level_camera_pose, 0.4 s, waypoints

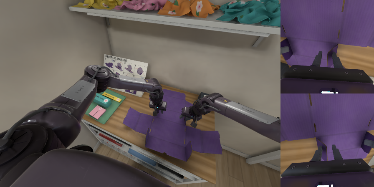R 308 662 368, -13 97 23, -94 -19 27, 34. L 141 664 425, 23 97 10, -92 18 35, 34. Base. Camera 725, 0 74 67, 100 0 0
R577666342487597523406481527034 L535666356523597510408518535034 B500500500

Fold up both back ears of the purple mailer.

R585670341503599512405499532020 L528670360504599511405500531020
